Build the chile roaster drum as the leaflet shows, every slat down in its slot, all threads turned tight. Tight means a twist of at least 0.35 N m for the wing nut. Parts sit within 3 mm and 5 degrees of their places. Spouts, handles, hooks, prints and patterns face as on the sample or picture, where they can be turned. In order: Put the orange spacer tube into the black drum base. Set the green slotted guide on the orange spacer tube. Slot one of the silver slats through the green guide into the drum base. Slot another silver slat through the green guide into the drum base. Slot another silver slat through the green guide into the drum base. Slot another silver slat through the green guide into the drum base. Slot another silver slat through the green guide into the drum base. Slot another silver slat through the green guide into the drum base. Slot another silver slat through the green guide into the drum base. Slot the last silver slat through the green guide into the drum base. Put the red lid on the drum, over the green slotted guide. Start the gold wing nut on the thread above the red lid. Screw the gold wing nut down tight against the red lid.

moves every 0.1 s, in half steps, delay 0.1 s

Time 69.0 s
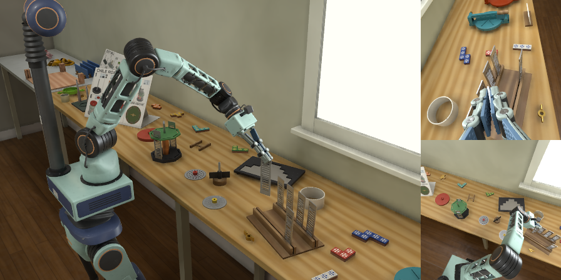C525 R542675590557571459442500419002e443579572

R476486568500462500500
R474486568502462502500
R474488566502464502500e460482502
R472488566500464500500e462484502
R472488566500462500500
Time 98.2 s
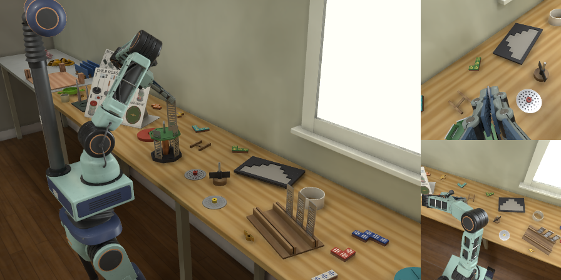C525 R448659707570571512518499402002e440583625

R479542521500490502500
R494550508
R500546502
R500528500
R500510498500500500500
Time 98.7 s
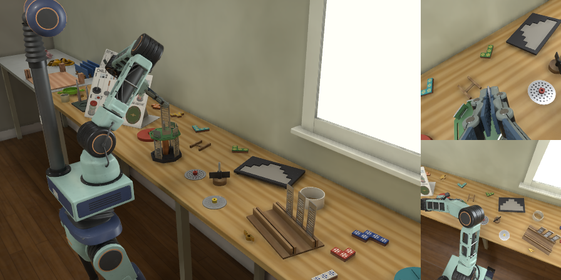C525 R442669714568571518526500404002e440588632

hold
hold
R500510500
R500524500
R500536500e509518518
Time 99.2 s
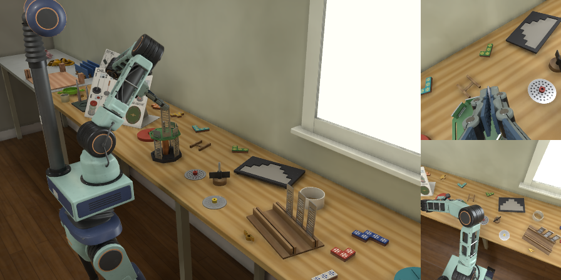C525 R442671713568571518526500404002e440588633

R500546500e511524521
R500564500e512530529
R500578500e512536535
R500580500e510540535
R500574500e508540534
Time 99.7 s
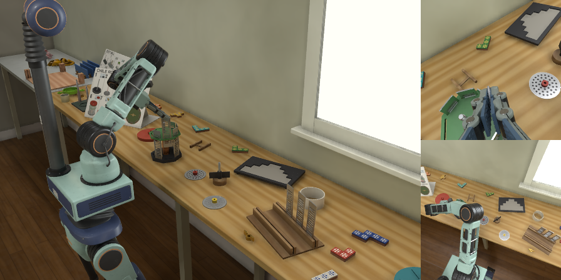C525 R442686713568571518526500404002e443595640

R498556500e505530526
R498536500e505520516
R500526498
R500522500
R500514500
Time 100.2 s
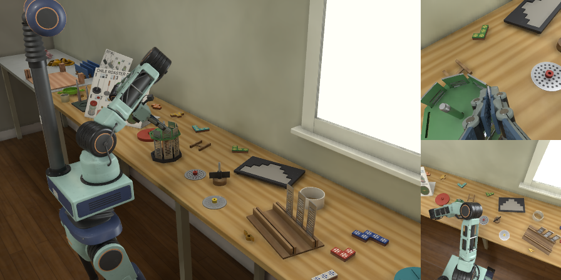C525 R442701713568571518526500404002e445603646

hold
hold
R500500500500500500510
R500500500500500500509
hold
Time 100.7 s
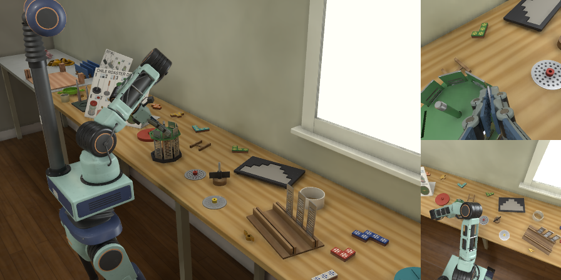C525 R442702713568571518526500404007e445604647

hold
R500484500
R500460500
R509446489500504500500
R527446474500510500500
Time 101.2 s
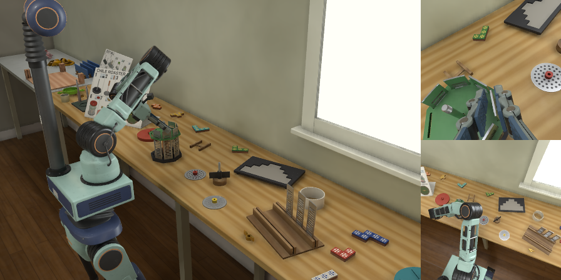C525 R442697713568571518526500403015e444601645

R545458453500514500500e513470451
R562472436500520500500e521474445
R572486426500524500513e521476445
R574492424500524500500e519478445
R574494424498524500500e517482445
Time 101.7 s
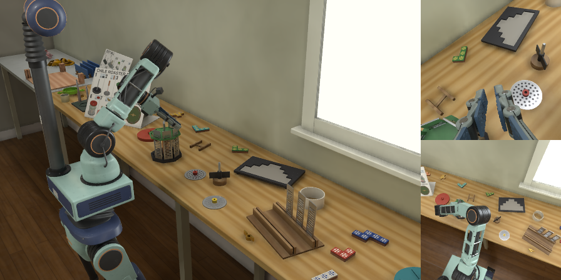C525 R457688698570571507510500400019e448593631

R574494422498526500500e513484447
R572496424500526498500e511486449
R572498424500526498500e511486449
R574498424498524500500e509488449
R574496424498524500500e509490449
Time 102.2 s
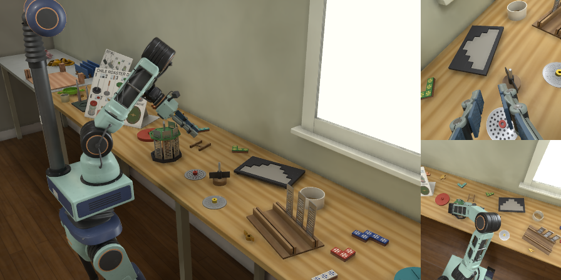C525 R479687674569571489484500401028e452587613

R574498422500526500500e509492451
R574498422500526498500e507494454
R574500424500524498500e508498457
R574500424500524500500e508500457
R574500422500524500500e510502461
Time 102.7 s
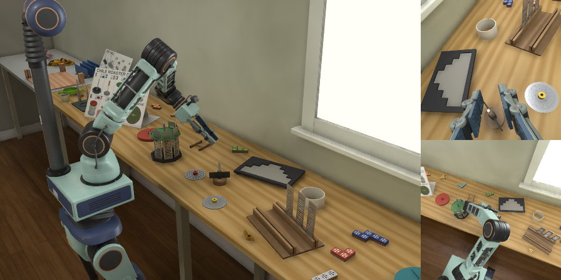C525 R499687653565571473461500408028e454586600

R574500422500524500500e510504465
R572500424498524500500e512508467
R574500424500524498500e514512469
R574500424500524498500e514514471
R572500424500524500500e517516475
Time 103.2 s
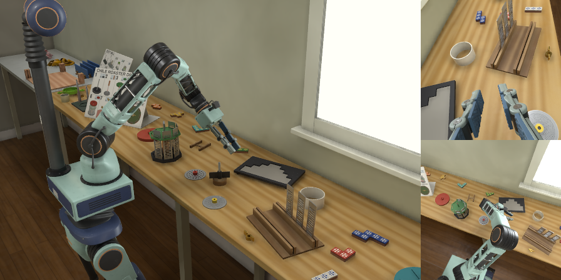C525 R518687633558571460443500418028e457588592

R572502424500524500500e519520477
R574502422500524498500e521522479
R572502424500524498500e523526481
R572502424500524498500e525530483
R572504424500524500500e527534486
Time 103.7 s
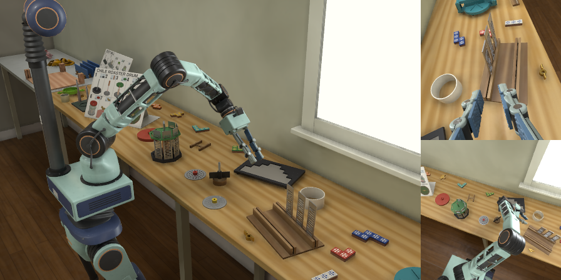C525 R537687612546571447425500434028e462593585

R572506426500524500500e529538488
R574508424498524498500e531542490
R572510424498522498500e534548494
R568512428500522498500
R561518438500518498500
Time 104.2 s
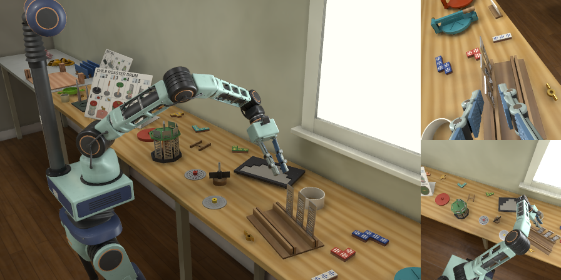C525 R557690591532571438412499453028e471605582

R544528455498514498500
R521542481
R506548498
R502544502
R500532502
